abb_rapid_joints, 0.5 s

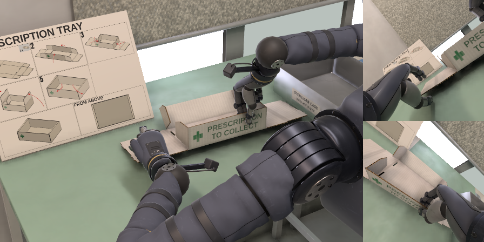R joints 81 24 -85 103 56 -91 86, 521 -31 69, -19 3 -98, 97 -13 -19, 0, tips 16 39 123, 23 53 124, 7 53 123, -10 43 56, -22 42 51. L joints 19 61 -46 120 -25 -35 84, 559 233 42, 66 -14 -74, -72 16 -67, 51, tips 15 -14 125, 23 -80 126, 7 -80 125, -10 -40 66, -21 -39 60. Torso joints 676. Base. Camera -473 782 882, 72 -44 -54, -53 -84 -1
T_ROB_R: MoveAbsJ [80.8,23.5,-85.5,103.3,56.0,-91.0,86.2], vmax, fine, tool0;
T_ROB_R: g_MoveTo 0.0;
T_ROB_R: Set_thumb [15.6,39.4,122.5];
T_ROB_R: Set_index [23.5,52.7,124.3];
T_ROB_R: Set_middle [6.5,53.1,123.3];
T_ROB_R: Set_ring [-10.2,42.8,55.8];
T_ROB_R: Set_little [-21.8,41.6,51.1];
T_ROB_L: MoveAbsJ [18.9,61.2,-45.9,119.6,-24.7,-35.2,84.2], vmax, fine, tool0;
T_ROB_L: g_MoveTo 51.3;
T_ROB_L: Set_thumb [15.4,-13.8,124.6];
T_ROB_L: Set_index [23.4,-79.9,125.6];
T_ROB_L: Set_middle [6.5,-80.3,125.4];
T_ROB_L: Set_ring [-9.8,-40.0,66.2];
T_ROB_L: Set_little [-21.0,-38.7,59.7];
Set_torso [676.1];
Set_base [0.0,0.0,0.0];

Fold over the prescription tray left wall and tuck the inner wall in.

T_ROB_R: MoveAbsJ [80.8,23.2,-85.2,102.4,56.8,-91.1,85.5], vmax, fine, tool0;
T_ROB_R: Set_thumb [16.0,54.9,116.5];
T_ROB_R: Set_index [21.4,45.0,121.3];
T_ROB_R: Set_middle [5.8,48.8,121.6];
T_ROB_R: Set_ring [-10.5,42.3,56.1];
T_ROB_R: Set_little [-21.1,40.7,51.8];
T_ROB_L: MoveAbsJ [24.7,57.2,-49.1,113.3,-22.9,-33.3,82.4], vmax, fine, tool0;
T_ROB_L: g_MoveTo 51.7;
T_ROB_L: Set_thumb [15.5,-13.5,124.6];
T_ROB_L: Set_index [23.3,-79.9,125.6];
T_ROB_L: Set_middle [6.5,-80.0,125.4];
T_ROB_L: Set_ring [-9.8,-40.0,66.8];
T_ROB_L: Set_little [-20.8,-38.6,59.7];
Set_base [-0.1,0.0,0.0];
